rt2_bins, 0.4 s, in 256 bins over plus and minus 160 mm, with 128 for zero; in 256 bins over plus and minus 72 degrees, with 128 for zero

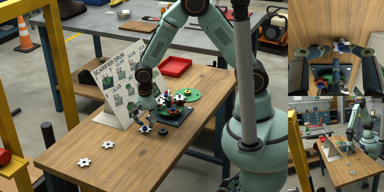R 361 176 48, 0 0 -100, 86 -52 0, 34, tips 0 -25 144, 21 12 143, -21 12 143. Base. Camera -364 1314 975, 47 -73 -50, -86 -51 -7

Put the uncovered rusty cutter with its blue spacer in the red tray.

0 104 86 167 127 126 128 159 128 113 133 145 137 136 111 137 136 128 128 128
